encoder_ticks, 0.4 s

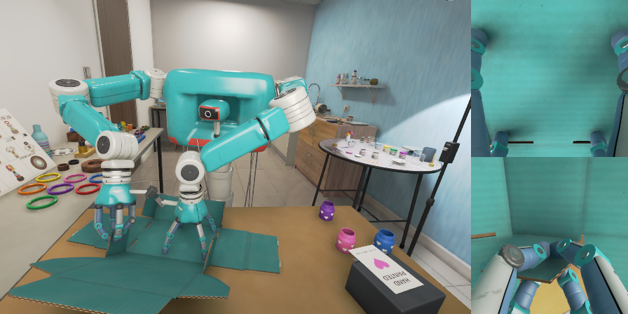R joints 75 41 -85 91 -116 60 -64, 544 -134 68, 34 10 -93, 69 -70 18, 2, tips 0 -7 124, 7 0 123, 0 8 122, -8 0 124. L joints 88 16 -104 74 -85 59 -60, 451 18 12, 0 0 -100, -70 -72 0, 126, tips 0 73 123, 73 0 123, 0 -73 123, -72 0 123. Torso joints 433. Base. Camera 919 182 425, -94 -11 -32, -14 99 6
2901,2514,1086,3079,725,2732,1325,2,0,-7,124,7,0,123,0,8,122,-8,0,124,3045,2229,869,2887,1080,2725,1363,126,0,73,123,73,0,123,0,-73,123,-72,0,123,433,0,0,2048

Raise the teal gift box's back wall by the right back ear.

2871,2550,1065,3252,582,2769,1487,0,0,7,115,-10,0,112,0,-8,113,12,0,111,3025,2217,861,2866,1072,2711,1352,117,0,65,126,70,0,125,0,-60,128,-58,0,128,432,0,0,2048
